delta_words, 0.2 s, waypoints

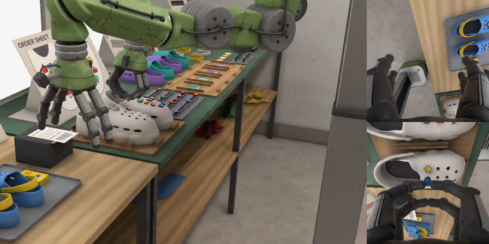R -150 499 1468, -14 99 -10, 94 10 -33, 7, tips 19 -11 131, 18 12 131, -18 7 128, -18 -7 129. L -201 399 970, 0 100 0, -83 0 56, 126, tips 18 74 147, 18 -74 147, -18 -74 147, -18 74 147. Base. Camera 626, 2 36 93, 100 -4 0

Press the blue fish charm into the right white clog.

R left 2 near 13 tipaway 0 close 7t500505497i500493496m500498499r500502499 L right 0 B500500500
